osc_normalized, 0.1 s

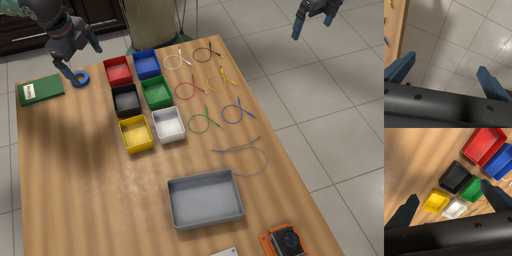R 658 -496 986, 9 19 -98, -63 77 9, 110. L 859 124 1007, 0 0 -100, 0 100 0, 110. Camera 1346 -541 1634, -47 26 -84, 48 88 0

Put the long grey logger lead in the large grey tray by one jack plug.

[0.031, 0.039, 0.010, -0.018, -0.016, 0.044, -1.00, 0.000, 0.001, 0.000, 0.000, 0.000, 0.000, -1.00]
